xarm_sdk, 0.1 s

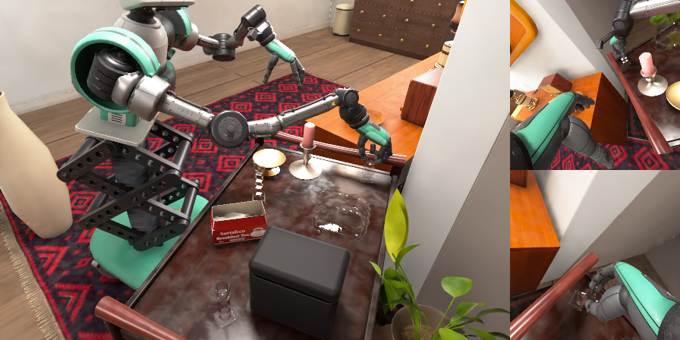R 765 -117 751, 2 -3 -100, 99 -12 2, 22, tips 15 29 124, 23 66 125, 6 67 125, -10 40 60, -21 40 54. L 498 138 886, -1 0 -100, -98 18 1, 96, tips 15 12 123, 21 -106 124, 4 -106 125, -13 -107 122, -28 -104 102. Camera 452 -965 1333, -4 80 -60, 100 4 0
right.set_servo_cartesian([764.8, -117.3, 751.0, 178.9, 1.5, 83.0])
right.set_gripper_position(199)
right.move_thumb(15.4, 29.2, 124.3)
right.move_index(23.4, 66.1, 125.1)
right.move_middle(6.0, 67.1, 125.4)
right.move_ring(-9.7, 40.1, 59.9)
right.move_little(-21.2, 39.9, 54.1)
left.set_servo_cartesian([497.6, 137.8, 885.8, 179.7, -0.1, -100.3])
left.set_gripper_position(850)
left.move_thumb(15.1, 12.0, 123.1)
left.move_index(21.1, -105.7, 124.2)
left.move_middle(4.0, -106.2, 125.3)
left.move_ring(-12.5, -106.9, 121.6)
left.move_little(-28.2, -104.4, 102.2)

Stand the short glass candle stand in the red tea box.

right.set_servo_cartesian([763.5, -117.9, 770.3, 178.6, 1.4, 83.3])
right.set_gripper_position(71)
right.move_thumb(16.3, 42.2, 120.3)
right.move_index(22.5, 60.4, 123.5)
right.move_middle(6.0, 60.4, 123.3)
right.move_ring(-9.7, 41.1, 57.5)
right.move_little(-21.1, 40.4, 52.8)
left.set_servo_cartesian([497.7, 137.7, 885.9, 179.7, -0.1, -100.3])
